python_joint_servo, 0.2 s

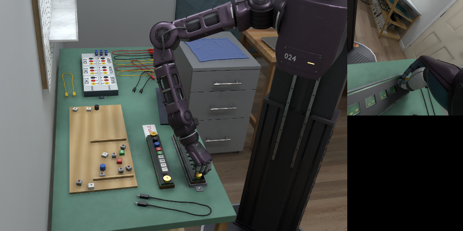R joints 59 57 -122 98 123 -11 -85, 309 -181 40, 0 1 -100, 12 99 1, 0, tips 16 31 104, 14 47 103, 5 37 54, -8 36 48, -18 35 43. Torso joints 781. Base. Camera 1223 227 896, -73 -42 -54, -54 84 7
arm.servo_j([1.029, 0.987, -2.128, 1.708, 2.151, -0.194, -1.489])
arm.gripper.move(0.000)
arm.move_thumb(0.016, 0.031, 0.104)
arm.move_index(0.014, 0.047, 0.103)
arm.move_middle(0.005, 0.037, 0.054)
arm.move_ring(-0.008, 0.036, 0.048)
arm.move_little(-0.018, 0.035, 0.043)
torso.move(0.781)
base.move(0.000, 0.000, 0.000)

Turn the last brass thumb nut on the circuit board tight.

arm.servo_j([1.063, 0.995, -2.161, 1.734, 2.133, -0.183, -1.462])
arm.gripper.move(0.007)
arm.move_thumb(0.014, 0.026, 0.105)
arm.move_index(0.011, 0.052, 0.105)
arm.move_middle(0.005, 0.037, 0.062)
arm.move_ring(-0.008, 0.034, 0.055)
arm.move_little(-0.018, 0.033, 0.050)
